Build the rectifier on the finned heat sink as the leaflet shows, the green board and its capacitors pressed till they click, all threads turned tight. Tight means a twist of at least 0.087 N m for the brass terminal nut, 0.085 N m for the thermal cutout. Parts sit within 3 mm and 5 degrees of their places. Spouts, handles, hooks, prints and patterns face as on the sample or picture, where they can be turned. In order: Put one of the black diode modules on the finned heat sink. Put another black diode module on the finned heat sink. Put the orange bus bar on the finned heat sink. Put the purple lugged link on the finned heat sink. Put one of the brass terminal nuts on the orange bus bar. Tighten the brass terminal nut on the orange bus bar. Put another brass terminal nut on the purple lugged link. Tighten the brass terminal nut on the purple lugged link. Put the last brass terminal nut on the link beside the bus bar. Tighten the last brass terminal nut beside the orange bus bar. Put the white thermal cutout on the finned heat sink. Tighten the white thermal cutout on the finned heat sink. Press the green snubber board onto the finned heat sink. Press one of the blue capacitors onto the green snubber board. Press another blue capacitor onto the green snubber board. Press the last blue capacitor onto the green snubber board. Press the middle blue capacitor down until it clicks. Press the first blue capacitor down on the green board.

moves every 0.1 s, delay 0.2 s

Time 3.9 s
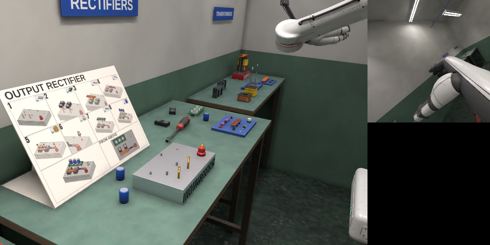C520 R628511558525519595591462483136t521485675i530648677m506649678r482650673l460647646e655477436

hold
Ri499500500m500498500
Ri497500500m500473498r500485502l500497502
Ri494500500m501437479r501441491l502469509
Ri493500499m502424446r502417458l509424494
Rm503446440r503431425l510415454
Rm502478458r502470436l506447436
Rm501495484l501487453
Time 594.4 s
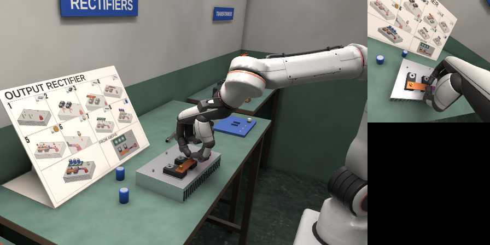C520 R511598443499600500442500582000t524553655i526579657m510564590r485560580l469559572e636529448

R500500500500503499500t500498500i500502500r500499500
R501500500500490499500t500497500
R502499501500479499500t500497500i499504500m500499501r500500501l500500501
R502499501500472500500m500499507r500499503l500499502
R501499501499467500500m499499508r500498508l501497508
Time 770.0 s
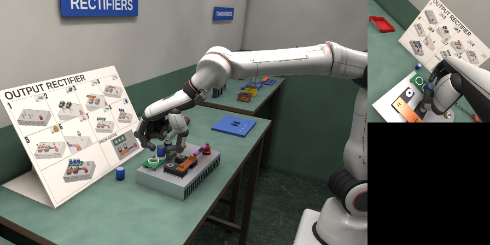C520 R489598451500600500403500525014t525541654i524592656m509561601r486557587l469555579e626529447

R502491500m500500502r500500503
R502491500r500499502
R502492501t500505500i501495500l500500501
R501493501t499511500i501489500
R501494501t500501500i500499500m500501500
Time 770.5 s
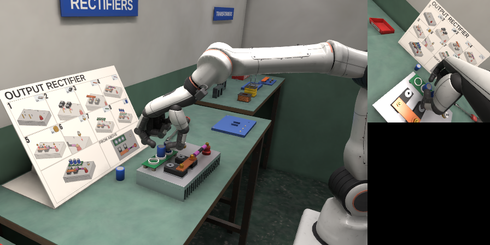C520 R489596451500600500403500525014t525542654i524592656m509561605r486558593l470555584e626529447

Rt500503499i500497498m500501497r500500497l500501497
Rt500499500i500496500m500501500r499500500l501500500
Rt500502501i501496501m500500501r500500501
Rt500503501i500496501
Rt500504500
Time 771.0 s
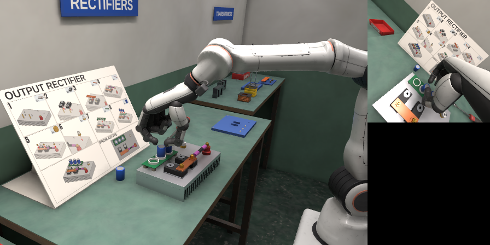C520 R489593451500600500403500525004t525548654i525585656m509562604r486557592l470556583e626529447

Rt500500499
Rt500504498i501495498m500500498r500500498l500501498
Rt500503500i501495500m500500501r499500500l500501500
R501500500i501495500m500500501
R501501500t500503501i500496501r500500501l500500501
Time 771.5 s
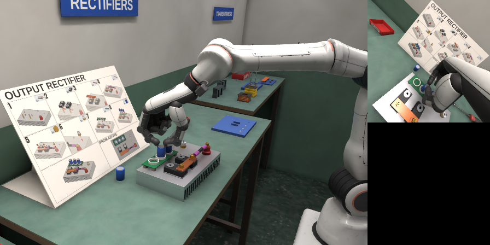C520 R489594451500600500403500525000t525551654i526581656m509562605r486557594l470555584e626529447

R501502500t500503501
R501504501t500504500i500498500
R502507501t500504500
R502511501t500501499i500498499m500500497r500500497l501500498
R503516500t501505497i501494498m500500496r500500496l501500496
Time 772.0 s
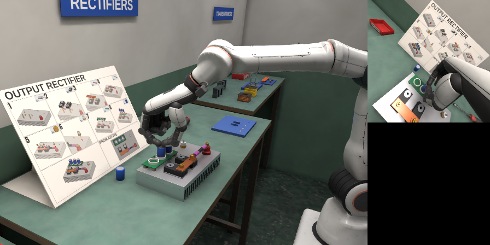C520 R489594451500600500403500525000t525556655i527575656m509562605r486557594l469556585e626529447

R503520500t502514492i503485492m500500495r500500496
R504524500t503522488i504479488m500500495r500500496l501501496
R504527500t504523488i505479488m500500495r500500496l501501496
R503529500t504522489i504479489m500500496r500501496
R503530500m500500496r500501496l500501497
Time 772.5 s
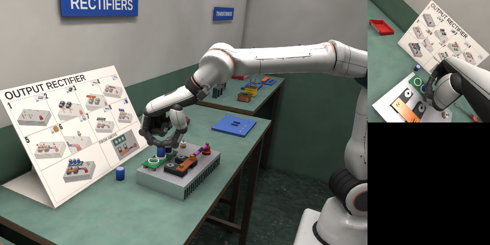C520 R489596451498600499403498525000t525558652i527573653m509562600r486557589l470556580e627529447

Rm500500496r500501496l500501497
R503527500m500500496r499501496l500501497
R502523500m500500496r499501497l500501497
R502517500m500501497r499502498
R501510500m500501498r500502498l500501498
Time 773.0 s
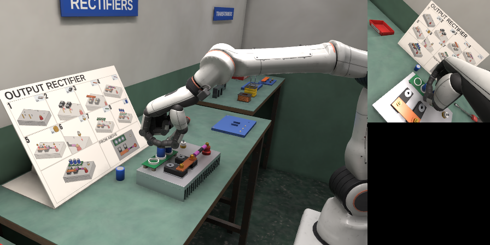C520 R489596451498600499403498525000t525558651i527573652m510562593r486558583l470558575e627529447

R501504500m500502498
R501500500r500502499
R501496500t503519490i503483490m500500501r500501500l500500501
R501493500t501503498i500499497m499500503r500498503l500500504
R501491501t500486502i498517501m499499509r500497509l501497509
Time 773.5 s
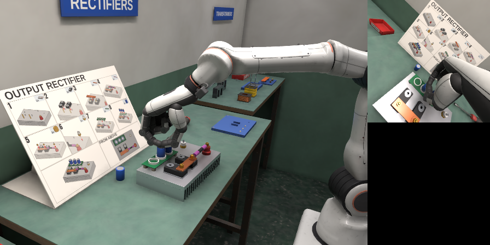C520 R489595451500600499403500525000t524558653i527572654m510564589r486560580l469559572e626530447

R501493501t500480502i497523502m499498515r500497512l501496510
R501496501l501498507
Rt499491500r500500505l501499504
hold
R501499500
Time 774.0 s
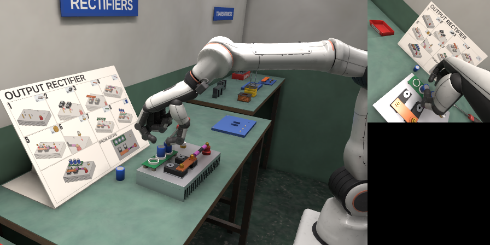C520 R489592451500600500403500525016t524540655i525594656m508562604r486557592l469556583e626529447

hold
R500497500500501500500
R498494500500502500500
R494493499500506500500
R489495497500511500500
R484497496500517500500
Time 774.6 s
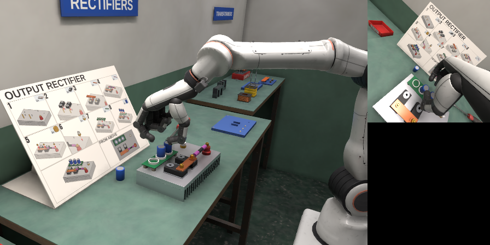C520 R488591451500600500404500527020t523538655i524596657m508562605r486557594l470555585e625529447

R481499495500522500500
R481501494500525501500
R481503494501526501500
R482505495501527500500
R483506495500527499500
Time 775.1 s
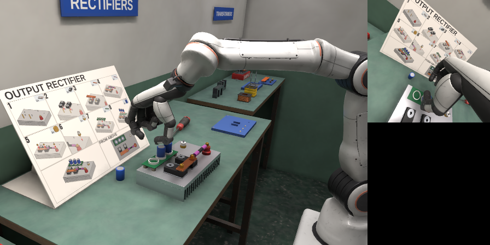C520 R480590448500600499418501557020t523538655i524596657m508562605r486557594l470555585e613532445

R483508495500526500500
R484509496500526500500
R485512496500527499500
R486515496500526499500
R489517496500522499500
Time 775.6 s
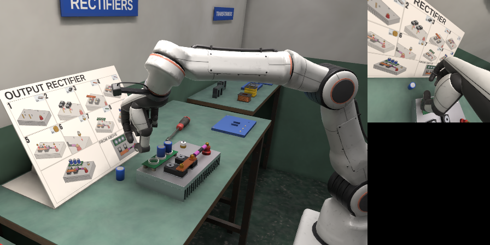C520 R470593445499600499456500590020t523538655i524596657m508562605r486557594l470555585e591541438

R493516497500516499500
R497513499500511499500
R499510500500507500500
R501507501500504500500
R501505501
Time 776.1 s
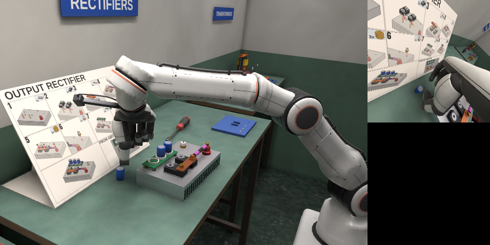C520 R464602443500600500492500600020t523538655i524596657m508562605r486557594l470555585e572556433

hold
R501501500
hold
hold
hold
R502499501
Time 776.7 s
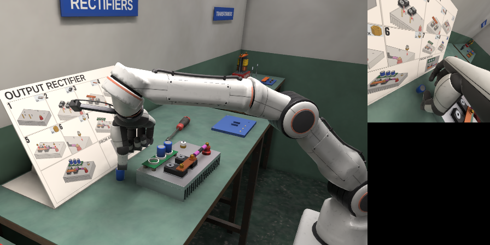C520 R464604443500600500495500600020t523538655i524596657m508562605r486557594l470555585e571557433

hold
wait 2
R499501499
R497504498
R495507498
R494508498
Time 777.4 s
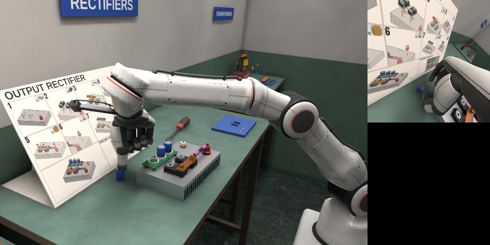C520 R464605443500600500495500600020t523538655i524596657m508562605r486557594l470555585e571557433

R497510499
R500511499
R501508500
R501507500t501505500i500497500
R501504501t501507500i500495500
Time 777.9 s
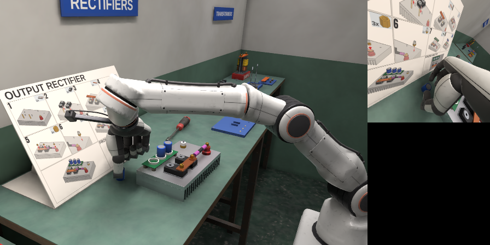C520 R462611442500600500495500600020t523538655i524596657m508562605r486557594l470555585e569560432

R502503501i500495500
Rt500502500i500495500
R501500500i501495500
Rt500501500i501495500
Rt500502500i501494500
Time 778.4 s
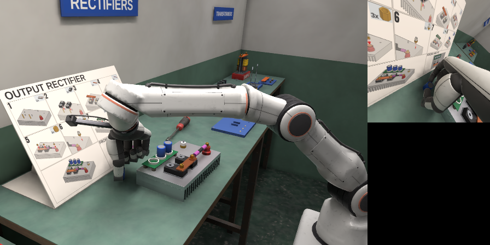C520 R461613442500600500495500600010t524544655i525590657m508561605r486557594l470555585e569559432

Rt500499500i500499500
Rt500503498i500496497m500500499r500500499l500500499
Rt501507497i501493496m501500496r500500496l501500496
Rt501510496i501490495m501500495
Rm500500495r500500496l501501496
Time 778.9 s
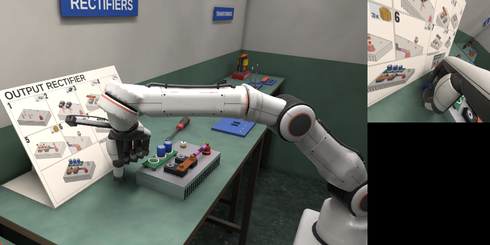C520 R461613442500600500495500600008t524544654i525586656m509561604r486557593l470555584e569559432

Rt501510496i502490496m500500495r500500496l501501496
R501498501m500500496r500500496
R501495501t501510497m500500496r500501496l500501497
R502491500m500500496r500501496l500501497
R503485500500499500500
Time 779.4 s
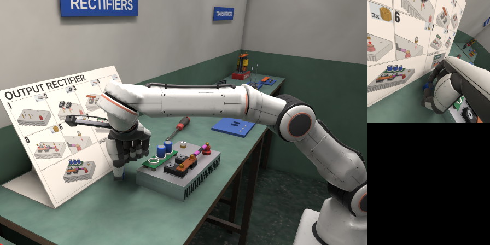C520 R461613442500600500495500600007t525545654i526586656m509562596r486557586l471556578e569559432

R504480500500497500500m500501496r499501496l500501497
R507472501500496500500
R513465501500494500500
R523461500500492500500m500501498r500502499l500501499
R532463500500490500500
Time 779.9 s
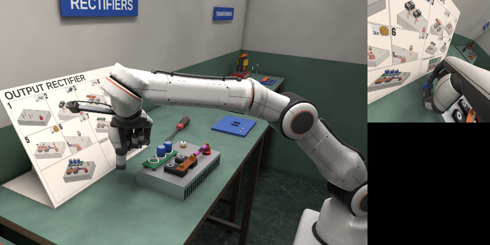C520 R463603442500600500490500600007t525545654i526586656m509563591r486558581l469558573e570558432

R537470500500490500500
R538481500500492500500r499502499
R531494500500495500500
R523503500500497500500
R512511500
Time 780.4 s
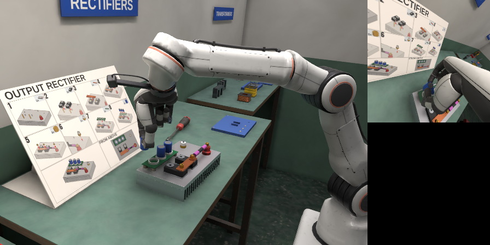C520 R480588442499600500474500597008t524545654i526586656m509564589r486561580l469559573e591541436

R504512501
R501511501
R501508501
R501505501
R501503501
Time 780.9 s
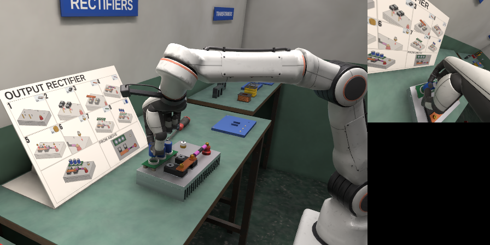C520 R484594442500600500473500596008t524545654i526586656m509564589r485561580l469559572e599537438

hold
R501500500
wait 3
R502500500
R503502500
R502503500
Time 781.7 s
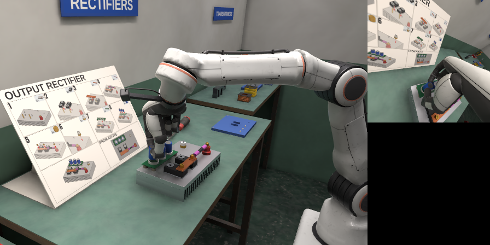C520 R484595442500600500473500596008t524545654i526586656m509564589r485561580l469559572e599537438

R501503501
R501502501
R501502500
R501501500
R501501500
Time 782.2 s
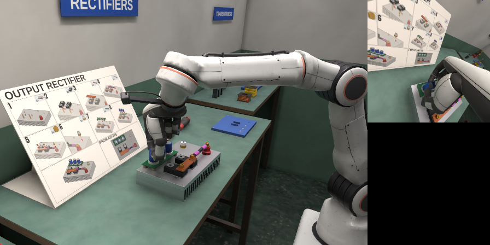C520 R484597442500600500473500596008t524545654i526586656m509564589r485561580l469559572e599537438

hold
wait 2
Rt501505498i501495498
R501501501t501500500i500499500
Rt500499500i500501500
R502501500t500498500i500502500
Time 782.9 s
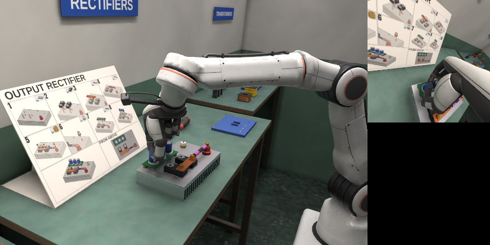C520 R484598442500600500473500596008t525545654i526586656m509564589r485561580l469559572e599537438

Rt500498500i500502500
R501500500t500497500i500502500
Ri500503500
Rt500499500i500502500
hold
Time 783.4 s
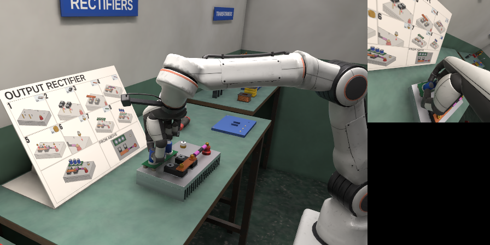C520 R485598442500600500473500596013t524542654i525589657m509564589r485561580l469559572e599537438

Rm500500501r500500501l500500501
Rr501500501
hold
R501497501
R501493501i499501500m500499502r499499501l501499501
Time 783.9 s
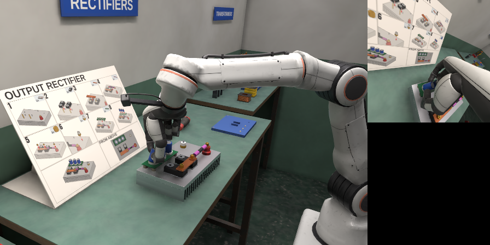C520 R484598442500600500473500596015t524541654i525591657m509564590r486561581l468559573e599537438

R502491500m500499507r499497506l500500503
R502490500m500499508r499499505l501497506
R501491500t500506501i501494500m500499513r500498511l501497510
R501492501t500511501i501489500
R501495501t500502500i500498499m500500505
